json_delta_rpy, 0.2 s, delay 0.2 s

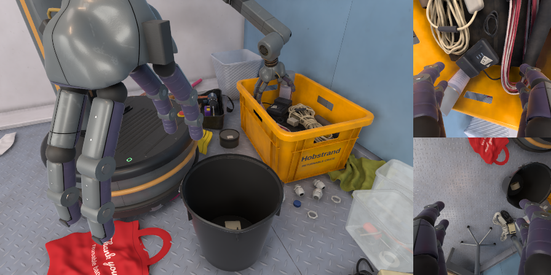R 533 -429 568, 0 0 -100, 0 100 0, 151, tips 22 -87 176, 22 87 176, -22 87 176, -22 -87 176. L 476 547 247, 7 37 -92, -79 -54 -28, 151, tips 22 87 176, 22 -87 176, -22 -88 176, -22 88 176. Camera 708 -593 751, -40 73 -56, 89 45 -5

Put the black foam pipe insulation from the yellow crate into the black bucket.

{"right": {"position": {"x": -0.1, "y": -0.1, "z": 0.0}}, "left": {"position": {"x": -7.2, "y": -10.8, "z": -5.5}, "rotation": {"roll": -4.1, "pitch": 1.6, "yaw": 0.8}}}
